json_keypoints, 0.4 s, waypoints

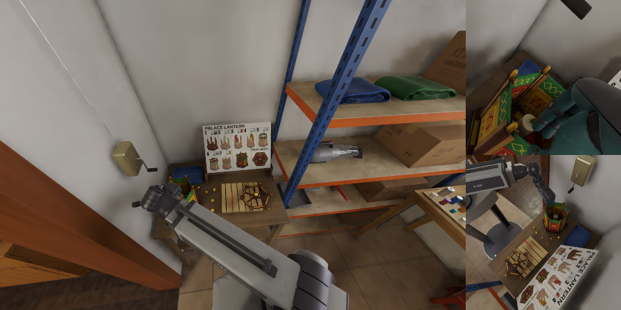R 440 430 206, 0 0 -100, 100 4 0, 16, tips 15 32 122, 23 63 123, 6 63 123, -8 31 78, -18 32 70. Base. Camera 35 167 880, 71 -5 -70, -7 -100 0
{"arm": {"points": [439.5, 430.1, 326.4, 421.9, 429.7, 206.4, 458.0, 431.2, 206.5], "thumb": [15.0, 31.8, 121.8], "index": [23.3, 62.8, 122.7], "middle": [6.2, 63.1, 122.7], "ring": [-8.5, 31.4, 78.1], "little": [-18.3, 32.4, 70.3]}, "base": [0.0, 0.0, 0.000]}

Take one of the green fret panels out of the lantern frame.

{"arm": {"points": [441.2, 427.2, 311.1, 425.0, 426.9, 191.1, 457.3, 428.3, 191.1], "thumb": [15.0, 35.3, 121.8], "index": [23.3, 61.2, 122.2], "middle": [6.2, 60.1, 122.7], "ring": [-8.4, 30.9, 77.6], "little": [-18.1, 32.6, 70.8]}, "base": [0.0, -0.1, 0.000]}
